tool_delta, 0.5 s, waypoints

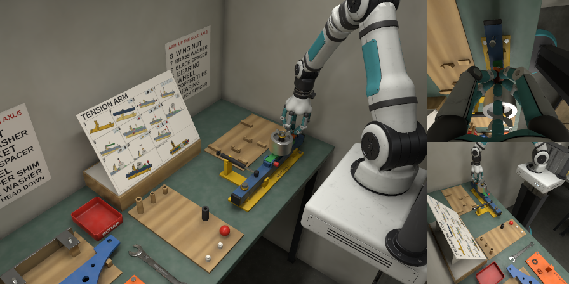R 331 814 1144, -5 100 -5, -12 -6 -99, 18, tips 0 -17 147, 16 -6 146, 10 14 146, -10 14 147, -17 -5 147. Base. Camera 953, 1 61 79, 100 -2 0

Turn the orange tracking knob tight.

R500501510500501565501t500499500i501500500m500500500r500500500l500499500
